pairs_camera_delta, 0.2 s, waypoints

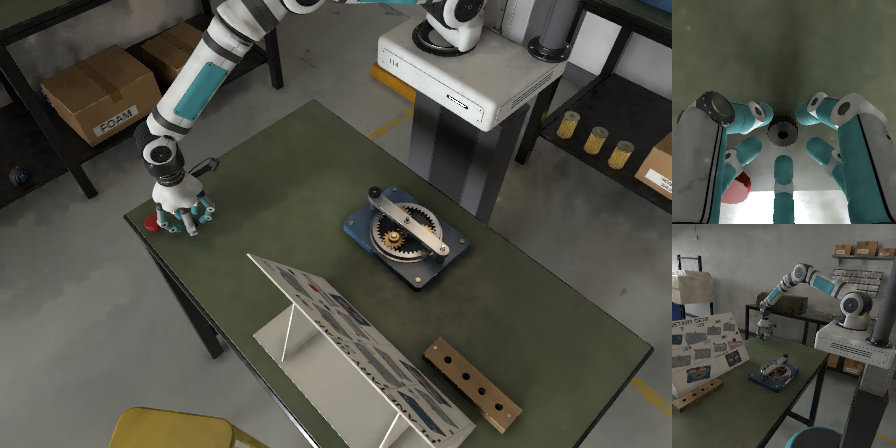R -342 -11 1200, 3 59 81, -23 79 -57, 42, tips 0 -29 146, 28 -9 146, 17 24 147, -17 24 147, -28 -9 147. Base. Camera 1839, -3 -59 -81

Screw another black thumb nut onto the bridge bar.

position x=+0 y=+5 z=+7 rotation rx=+0.0 ry=+0.0 rz=+0.1 grip=-2 thumb thumb_x=+0 thumb_y=+1 thumb_z=+0 index index_x=-1 index_y=+0 index_z=+0 middle middle_x=-1 middle_y=-2 middle_z=+0 ring ring_x=+1 ring_y=-1 ring_z=+0 little little_x=+2 little_y=+1 little_z=+0
